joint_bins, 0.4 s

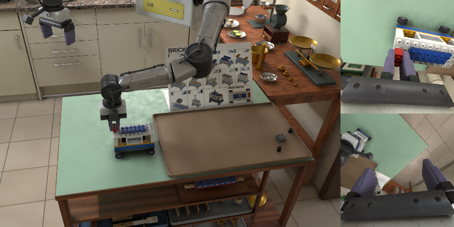R joints 99 28 -88 82 97 -97 54, 593 -140 437, 0 0 -100, 0 -100 0, 94. L joints 69 17 -87 67 72 -79 -89, 607 84 136, 1 1 -100, -64 77 0, 14. Torso joints 470. Base. Camera 1385 711 958, -71 -36 -61, -47 88 4

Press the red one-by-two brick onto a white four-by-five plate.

128 128 128 128 128 128 128 255 127 127 128 126 127 129 127 1 128 128 128 128
